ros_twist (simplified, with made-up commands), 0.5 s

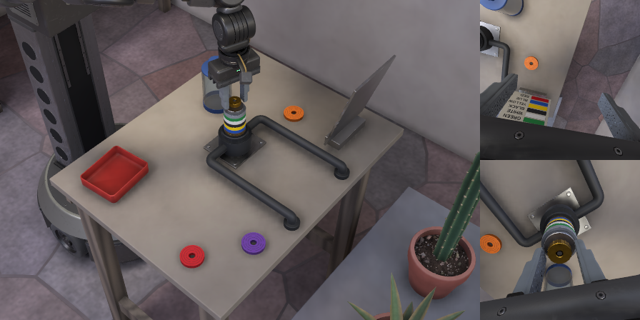R 613 -34 159, 0 0 -100, -36 -93 0, 40. L 591 251 326, 0 0 -100, 0 100 0, 110. Base. Camera 1276 -863 1119, -41 53 -74, 79 62 0

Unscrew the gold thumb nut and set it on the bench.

right_twist: {linear: {x: -0.001, y: 0.000, z: 0.001}, angular: {x: 0.00, y: -0.01, z: -2.13}}
right_gripper: {position: 0.040}
left_twist: {linear: {x: 0.000, y: 0.000, z: 0.000}, angular: {x: 0.00, y: 0.00, z: 0.00}}
left_gripper: {position: 0.110}
cmd_vel: {linear: {x: 0.000, y: 0.000}, angular: {z: 0.000}}
